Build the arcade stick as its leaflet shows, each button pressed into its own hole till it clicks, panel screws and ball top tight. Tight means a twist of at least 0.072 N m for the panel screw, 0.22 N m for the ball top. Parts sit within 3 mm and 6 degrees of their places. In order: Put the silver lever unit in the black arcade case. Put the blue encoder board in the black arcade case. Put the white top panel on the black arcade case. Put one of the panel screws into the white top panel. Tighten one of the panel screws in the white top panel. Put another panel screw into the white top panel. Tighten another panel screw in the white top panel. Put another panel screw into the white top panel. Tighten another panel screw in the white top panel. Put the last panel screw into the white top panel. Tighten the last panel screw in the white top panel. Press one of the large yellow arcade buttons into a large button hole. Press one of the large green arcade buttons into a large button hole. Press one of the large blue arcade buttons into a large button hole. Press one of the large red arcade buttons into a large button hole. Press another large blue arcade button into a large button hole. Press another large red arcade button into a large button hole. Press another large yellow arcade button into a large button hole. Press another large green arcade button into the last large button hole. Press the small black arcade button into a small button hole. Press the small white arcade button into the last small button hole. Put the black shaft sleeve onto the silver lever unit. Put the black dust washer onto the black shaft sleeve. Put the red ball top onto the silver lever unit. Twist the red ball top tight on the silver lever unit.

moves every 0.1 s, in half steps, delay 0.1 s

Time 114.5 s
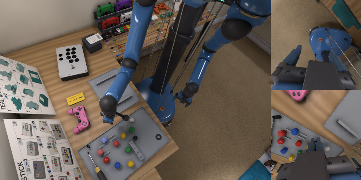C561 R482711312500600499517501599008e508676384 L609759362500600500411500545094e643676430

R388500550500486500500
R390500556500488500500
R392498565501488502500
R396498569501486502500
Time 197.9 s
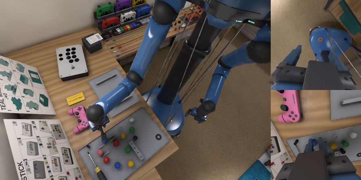C561 R474713299500600501579500562021e516678363 L629759332500600500411500545094e663676400

R606500439499446498500
R608500445499446498500
R609500447499444498500
R608498442499442498500
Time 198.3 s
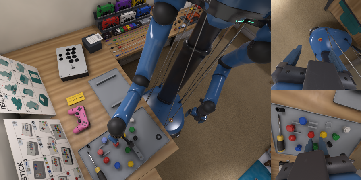C561 R498713286499600501546500589021e525678358 L629759332500600500411500545094e663676400

R605498438500442500500
R599500432500442500500
R591506428499444498500
R570528441499456498500
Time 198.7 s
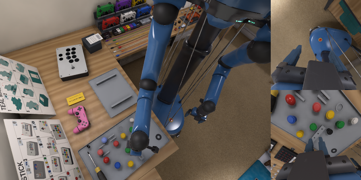C561 R521713272499600500503500600021e534674350 L629759332500600500411500545094e663676400

R548552457500470500500
R523554478499484498500
R505544493499496498500
R498524501
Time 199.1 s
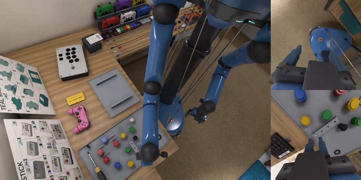C561 R530723264499600500483499599021e538670343 L629759332500600500411500545094e663676400

hold
R498500501
hold
hold
hold
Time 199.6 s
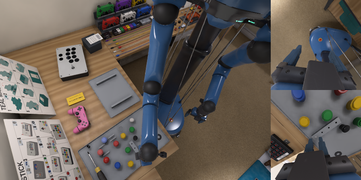C561 R530725264499600500483500599021e538670344 L629759332500600500411500545094e663676400

R500516500500498500500
R500534500500494500500
R500536500
R500530500
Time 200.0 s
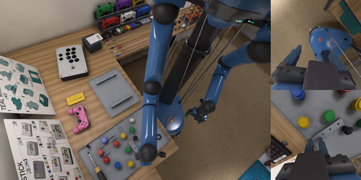C561 R530730264499600500481500598021e538670344 L629759332500600500411500545094e663676400

R500518500
hold
hold
R500500500499500498479
hold
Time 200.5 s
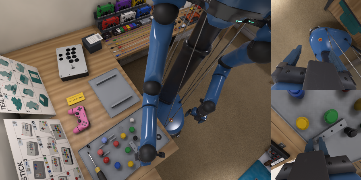C561 R530733264499600500481500598021e538670344 L629759332500600500411500545094e663676400

hold
hold
hold
hold
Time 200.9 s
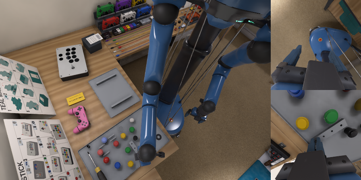C561 R530733264500600499481501598008e538670344 L629759332500600500411500545094e663676400

R500494500
R500484500
R500468500
R500450500
R500434500
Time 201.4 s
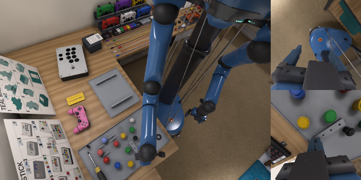C561 R530730264500600499481501598008e538670344 L629759332500600500411500545094e663676400

R500424500
R500430500
R500450500
R500474500
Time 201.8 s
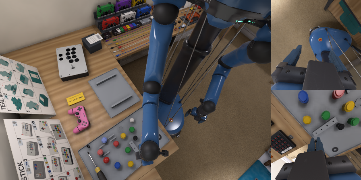C561 R530715264500600499481501598008e538669343 L629759332500600500411500545094e663676400

R500490500
hold
hold
hold
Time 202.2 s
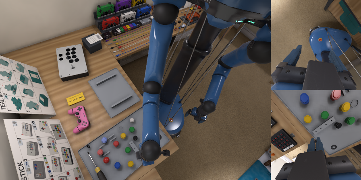C561 R530711264500600500481500598008e538669342 L629759332500600500411500545094e663676400

R489500515
R473500533501500502500
R446500554
R422500569
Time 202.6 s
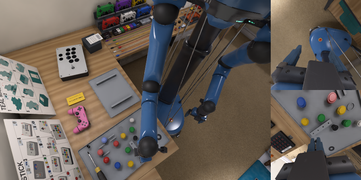C561 R526711269499600500481500598008e537671345 L629759332500600500411500545094e663676400

R401500563
R388500547
R385500540
R386502542
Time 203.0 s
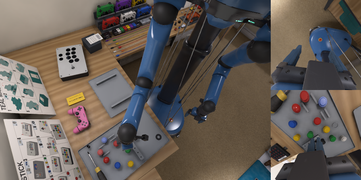C561 R503711281500600500481500598008e529676353 L629759332500600500411500545094e663676400

R387500549
R389498557
R394498563
R398500568
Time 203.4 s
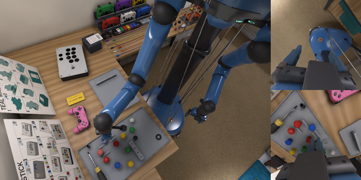C561 R478711293500600500481500598008e519676358 L629759332500600500411500545094e663676400

R402500573501498502500
R404500576
R409500582
R415500588
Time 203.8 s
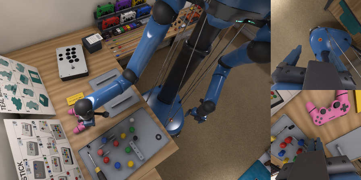C561 R456711309500600500480500598008e510676364 L629759332500600500411500545094e663676400

R420500594
R422498597
R429498602
R436500604
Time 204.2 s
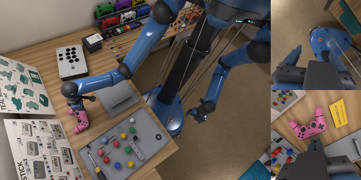C561 R439711330499600500480500598008e503676373 L629759332500600500411500545094e663676400

R440500606
R443498609
R451498612
R458500614
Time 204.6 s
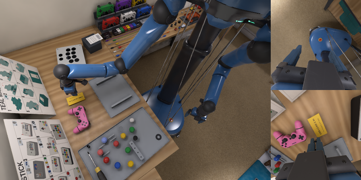C561 R426711354499600500480500598008e497676382 L629759332500600500411500545094e663676400

R465500616
R470500620
R477500622
R483500622
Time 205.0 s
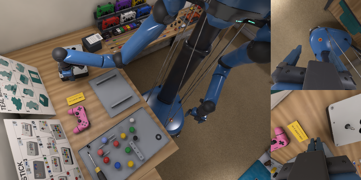C561 R418711380499600500480500598008e494676393 L629759332500600500411500545094e663676400

R490498621
R494498623
R501500622
R508500621
